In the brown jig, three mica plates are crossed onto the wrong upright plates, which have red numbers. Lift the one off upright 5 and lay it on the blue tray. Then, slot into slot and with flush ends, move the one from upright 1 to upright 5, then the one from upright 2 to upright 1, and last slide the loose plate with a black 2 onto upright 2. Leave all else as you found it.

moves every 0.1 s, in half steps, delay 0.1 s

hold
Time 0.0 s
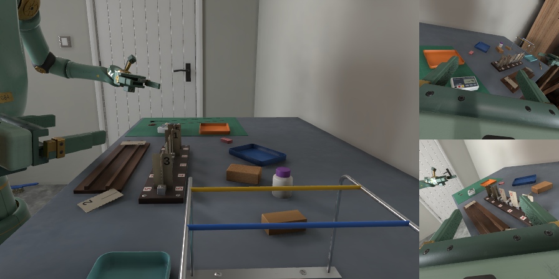C516 R449529358544507589588513455110e352517311 L445521501572511432434484427110e334500538

R500498500 L500498500
hold
Re499508496 Le498504504
Re497514494 Le497508506
Re497518494 L499498499e497510506
R500496500e499518493 Le498510507
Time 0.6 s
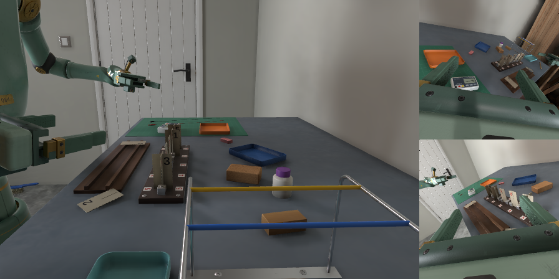C516 R449529359544507589588513455110e352519311 L445521501572512432434484427110e334501538

Re498522491 Le498512507
Re499524490 Le500516508
Re498528489 Le500516508
Re499530487 Le500518508
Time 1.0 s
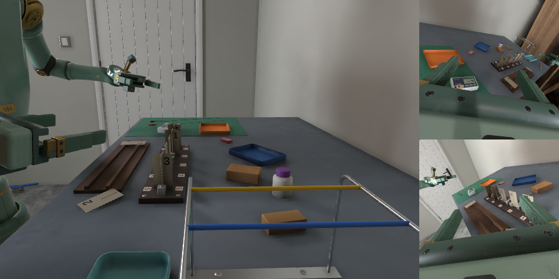C516 R449529359544507589588513455110e352523309 L445521501572512432434484427110e334504540

Re502532487 L500496500e500520508
Re502532487 L501496499e498522507
R499496501e502532487 L500498497e500522506
Re502532487 Le498522504
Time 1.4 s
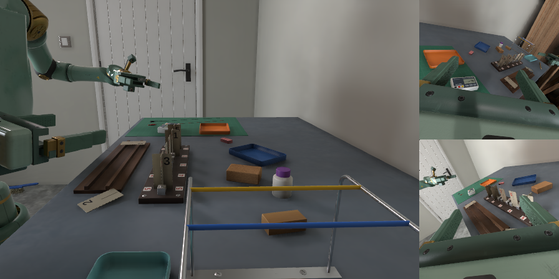C516 R449529358544507589588513455110e352530306 L445521501572512432434484427110e333507542

Re505532487 Le498522504
Re505532487 Le500522503
Re506532489 Le500524503
Re506532489 L499498499e501524501
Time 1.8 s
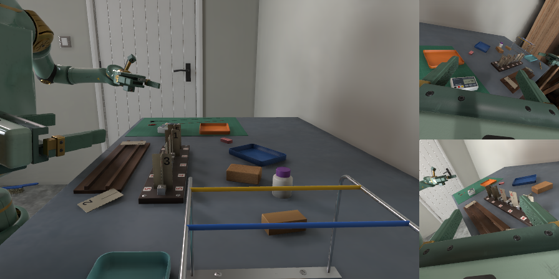C516 R449529359544507589588513455110e353536303 L445521501573512432434484427110e333512543

Re508532488 Le500526500
R499500501e509532489 Le501528499
Re509532489 Le503528500
Re509530489 L499500499e503526500
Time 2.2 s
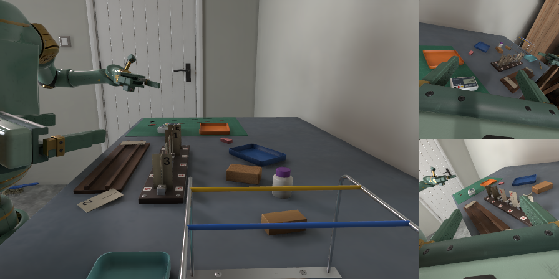C516 R449529358544507589588513455110e355543301 L445521501573512432434484427110e333517543

R500500500e510524491 Le503524497
Re507520493 L500500500e504520499
Re507516496 L500500500499502499500e504516499
Re506514497 Le503514500
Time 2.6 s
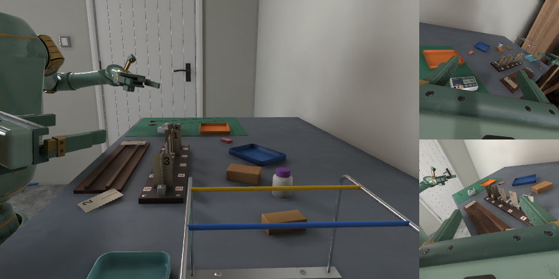C516 R449529358545507589588513455110e356548299 L445521501573512432434484426110e333522543

R500502500
Re503508497 L500502500e501506499
Le500504500
hold
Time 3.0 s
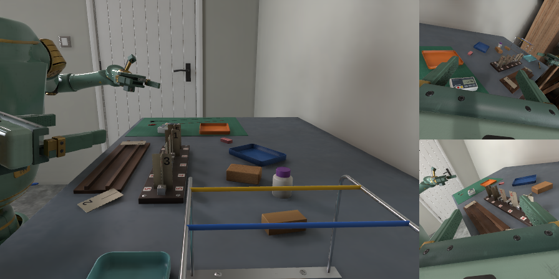C516 R449529358544507589588513455110e357550298 L445521501572511432433484427110e334523543

hold
hold
hold
R514502506487492501490
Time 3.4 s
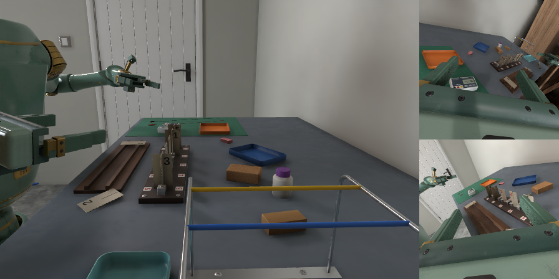C516 R449529358544507589588513455110e357551298 L445521501572511432433484427110e334524543

R531500513474486502480
R550500516466480501500e594426449
R560502515460478501500e612426463
R569502513459476502490e626452496
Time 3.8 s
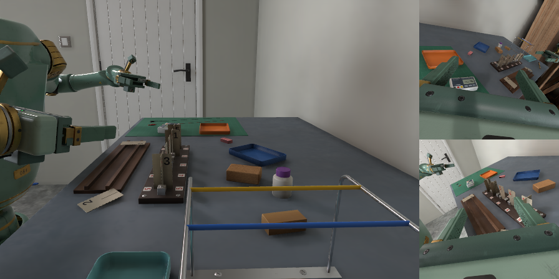C516 R453530360538518591591508460090e370542291 L445521501572511432433484427110e334524543

R576502515460476501500e636476527
R578502521460474501490e641470542
R577506519456468502500e639446549
R571508516455464504490
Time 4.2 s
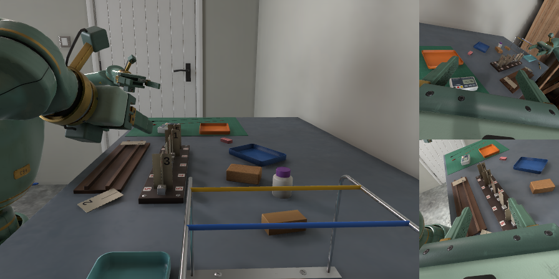C516 R470531364518547586598499480070e398534294 L445522501572511432433484427110e334524543

R549508512460470504500
R525510507473478503500
R508508500484488501500 L499498499
hold
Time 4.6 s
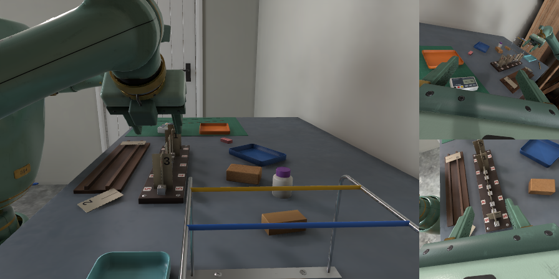C516 R481532367500568573600500501060e418521303 L445522501572511432433484427110e334524543

hold
hold
R500520500
R500544497
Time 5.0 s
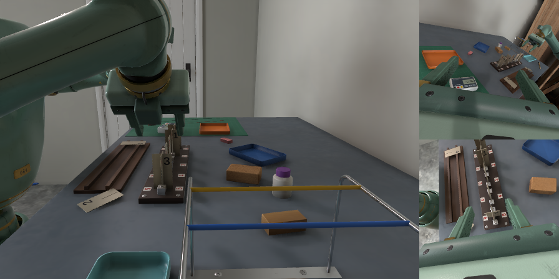C516 R481533367497571570600500504060e419519304 L445521501572511432433484427110e334524543

R499562496
R500566497500500500486
R500552497
R499534499
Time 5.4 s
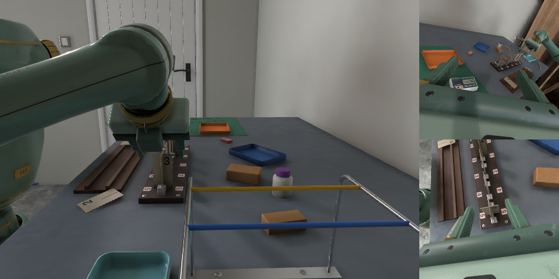C516 R482545366497571570600500504047e417524304 L445521501572511432433484427110e334524543

R499516499
hold
hold
R500498500500500500460
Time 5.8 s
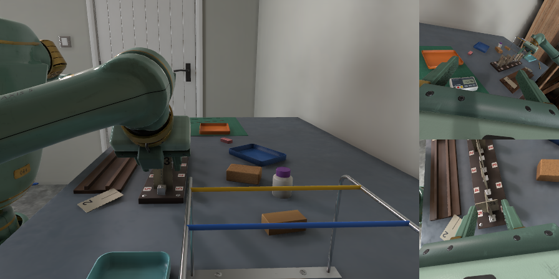C516 R481549366497571570600500504046e416526304 L445521501572511432433484427110e334524543

R500498500500500500460
R499498501500500500464
hold
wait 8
R499484501
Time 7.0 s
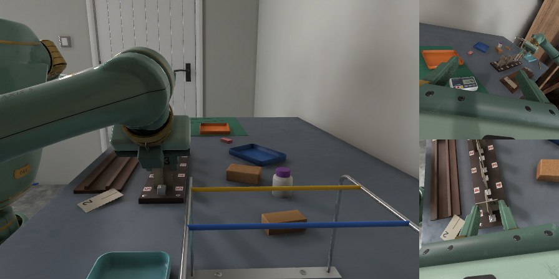C516 R481549366497571570600500504035e416526304 L445521501572511432433484427110e334524543

R499466501
R499446501
R500432503
R500424503
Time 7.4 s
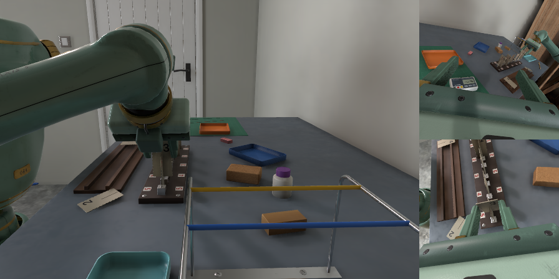C516 R481541366497571570600500504035e417523303 L445521501572511432433484427110e334524543

R500426503500504503500
R508442509498520513500
R518464519496538528500e522492521
R523484525495550537500
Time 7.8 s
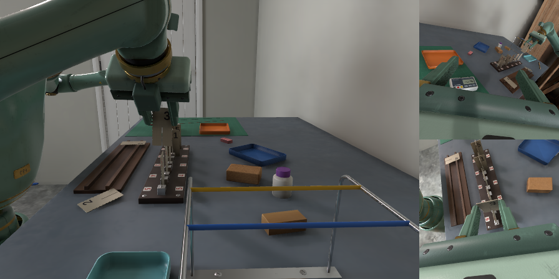C516 R483528368499572570600507494035e420516304 L445521501572511432433484427110e334524543

R524494527497556538500
R526500528500558538500
R527504530500560538500
R530508533500560538500
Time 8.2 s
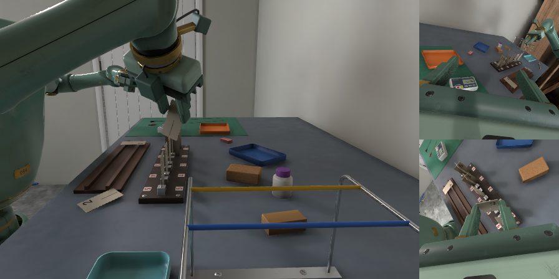C516 R488527373506574567583533456035e425517309 L445521501572511432433484427110e334524543

R531508534501560537500
R535510536504560537500
R537512537505560536500
R536516540505560536500e522518545
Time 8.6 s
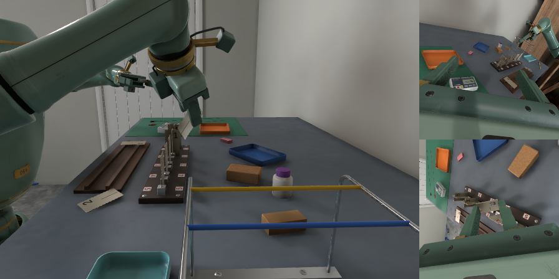C516 R494528380513576564550550430035e429519316 L445521501572511432433484427110e334524543

R538516541507560534500
R538518544508560533500
R538518544510562534500
R539520543511562533500
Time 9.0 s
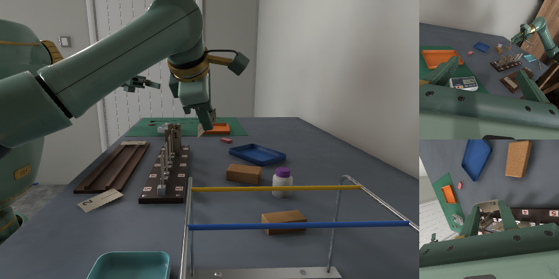C516 R503532389520577560502561421035e434522326 L445521501572511432433484427110e334524543

R540520544513562532500
R538522544514562530500
R538522544514562530500e512496543
R538522541516562529500e512488537
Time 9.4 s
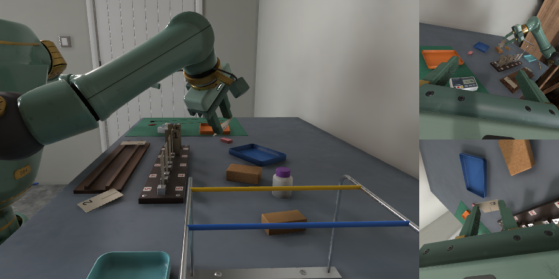C516 R512537400529578555448561441035e437524337 L445521501572511432433484427110e334524543

R538520541517562528500e511488539
R536520540520562528500e509490540
R535520538520562528500e509490540
R532520535521560526500e508490539
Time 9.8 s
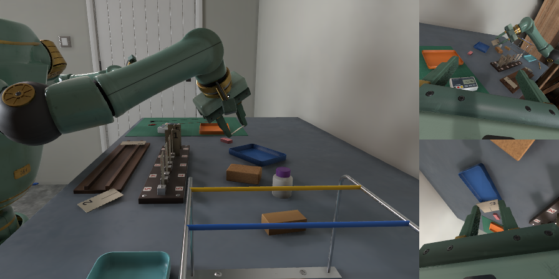C516 R520542408536578551417551480035e439521346 L445521501572511432433484427110e334524543

R531520534523562525500e507488537
R530518530524562524500e504488537
R526516528524562524500e503488536
R524516524526560522500e503490530
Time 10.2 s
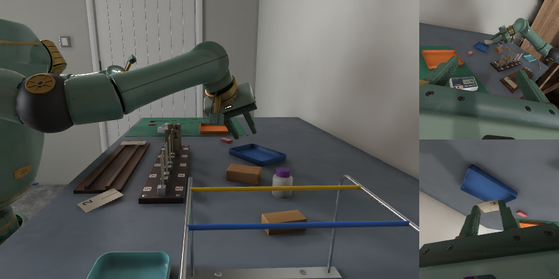C516 R526546415542578546409536521035e441519355 L445521501572511432433484427110e334524543

R522516521527560521500e502492528
R518514516527560521500
R514510512527556518500
R510510508521544514500
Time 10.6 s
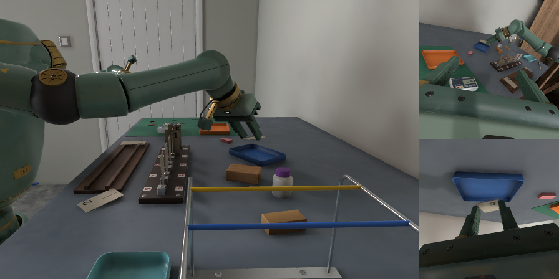C516 R531550420550577540428511568035e441517361 L445521501572511432433484427110e334524543

R505508506517530509500
R503504503510516505500
hold
hold
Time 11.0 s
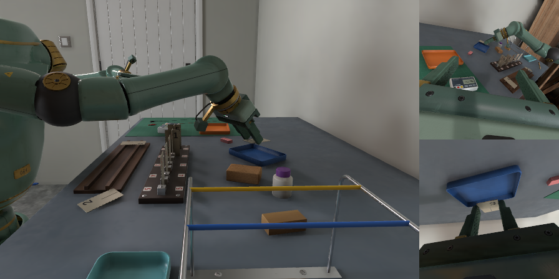C516 R533551421553576538442499581035e441518364 L445521501572511432433484427110e334524543

hold
hold
hold
R499498499
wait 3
R500516500
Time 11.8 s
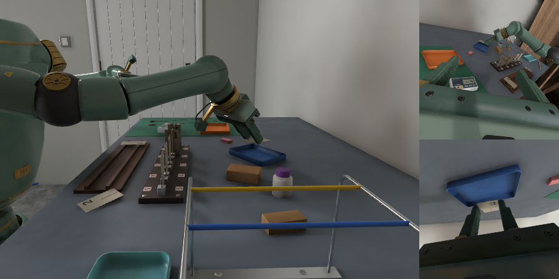C516 R532551421553576538442500581035e441518364 L445521501572511432433484427110e334524543

R501532499499498501500
R501538499
R500536500
R499528499
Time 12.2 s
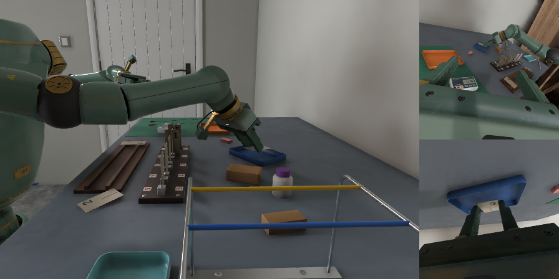C516 R533557421552576538441500581035e440519366 L445522501572511432433484427110e334524543

R500516500
R500506500
R499500501500500500510
R497498500500500500509
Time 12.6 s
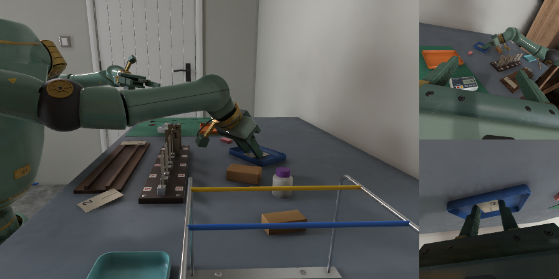C516 R533561421552576538441500581035e440521367 L445521501572511432433484427110e334524543

hold
hold
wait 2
R500490500
R500482500
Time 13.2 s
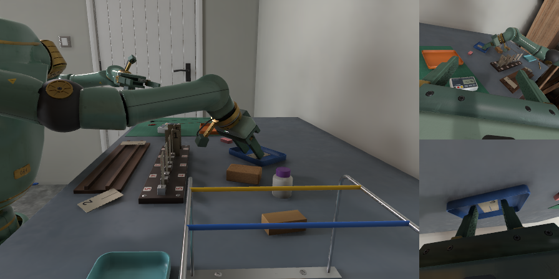C516 R533561421552576538441500581044e440521367 L445521501572511432433484427110e334524543

R500470500
R494460500497498500508
R473444506486486502500
R447434510471474507500
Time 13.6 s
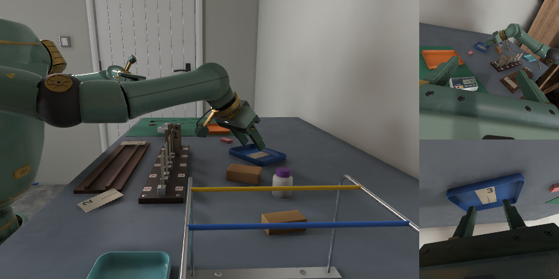C516 R532554421551577538440501580052e440519365 L445522501572511432433484427110e334524543

R420434516461464511500
R403444521458458514500
R393456522461456517500e508438488
R387464522464456517500
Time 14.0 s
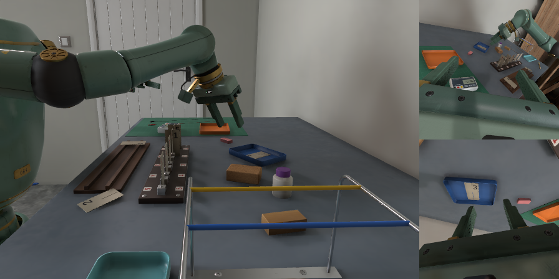C516 R515541425537589527421515559052e442510362 L445521501572511432433484427110e334524543

R386472520467456520500
R384480524466452523500
R390492522468448527500
R403504518470448527500
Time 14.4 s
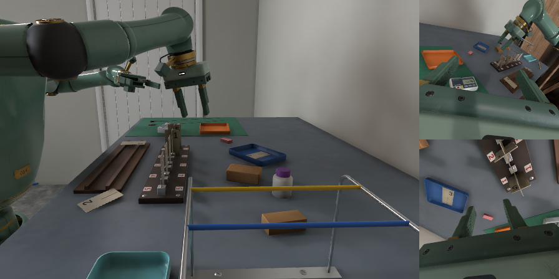C516 R494537428520597514406515531052e443498362 L445521501572511432433484427110e334524543

R434514511478456523500
R463520504486470518500
R483516502494484511500
hold
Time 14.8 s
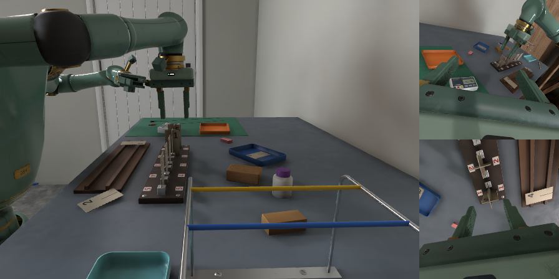C516 R479540431501600501400501498052e442494368 L445522501572511432433484427110e334524543

R497500500499498501500
hold
hold
R501522499
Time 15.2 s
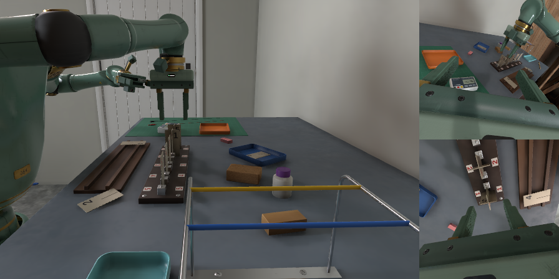C516 R479540431500600500400500496052e442494369 L445521501572511432433484427110e334524543

R500548497
R500568497
R500570497499500499494
R500558497
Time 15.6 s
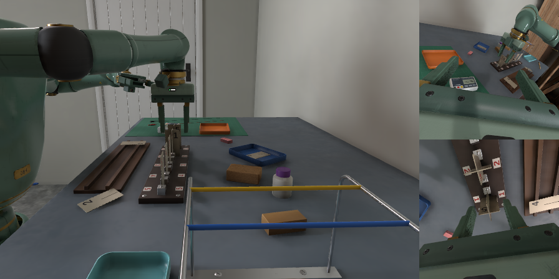C516 R479551430500600500400500496052e442499368 L445522501572511432433484427110e334524543

R500538497500500500500
R499518499
hold
hold
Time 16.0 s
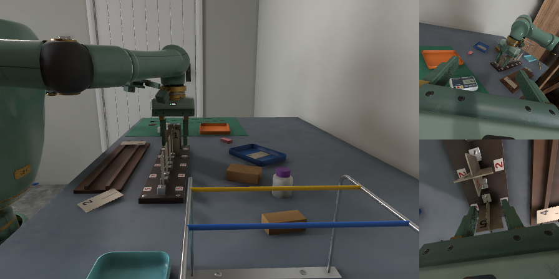C516 R479558430500600499400500496046e442505368 L445521501572511432433484427110e334524543

R500498500
R500498500500500500460
R500498500500500500460
R500498500500500500462
R500498500
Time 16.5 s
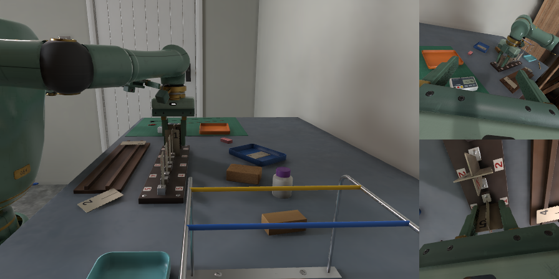C516 R479558430500600499400500496035e442505368 L445521501572511432433484427110e334524543

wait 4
R500486500
R500470500
R500450500
R500436500
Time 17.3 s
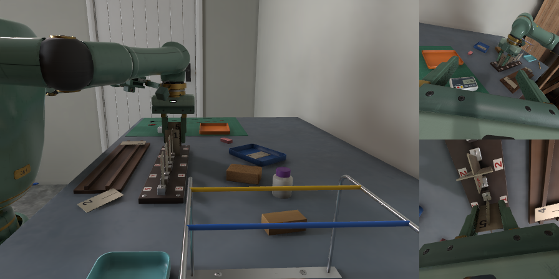C516 R479555430500600500400500496035e442503368 L445521501572511432433484427110e334524543

R500428500
R500428494
R499444466
R502460431
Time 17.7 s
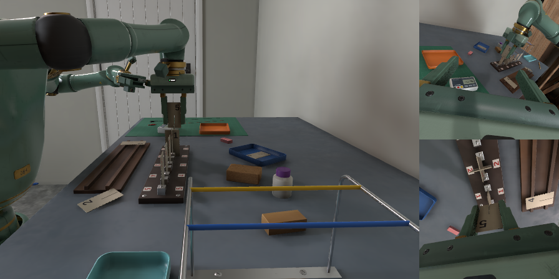C516 R479543430500600500400500496036e442494368 L445521501572511432433484427110e334524543

R503476408
R503484402
R502490401e493502409
R500492400e487504412
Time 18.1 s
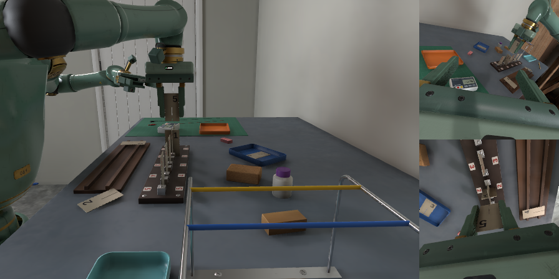C516 R480535413500600500400500496035e443490351 L445521501572511432433484427110e334524543

R502496398500500500500
R502496398
R502500398
R503502400
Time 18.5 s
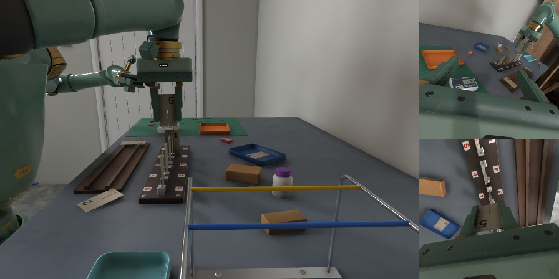C516 R481534392501600500400501496035e439491333 L445521501572511432433484427110e334524543

R503508405
R503512414
R501516436
R500518459
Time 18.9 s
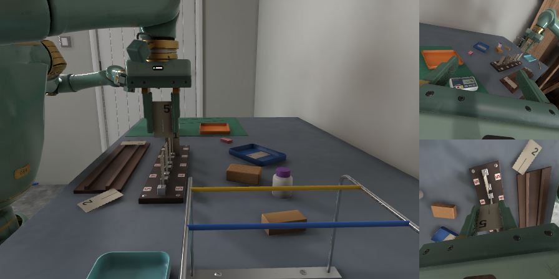C516 R481535372500600500400500496035e433492318 L445521501572511432433484427110e334524543

R501512480
R499504493
R499500499
hold
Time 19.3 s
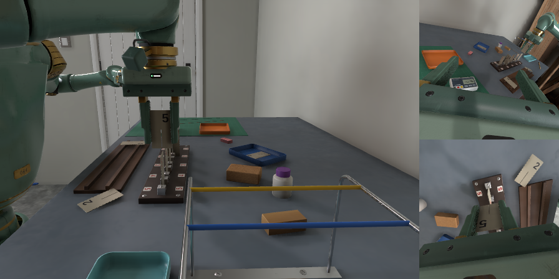C516 R482538366500600500400500496035e431493315 L445521501572511432433484427110e334524543

R500500500
R499506499499500501500
R497514497497500500500
R497516497497500500500
R499512499
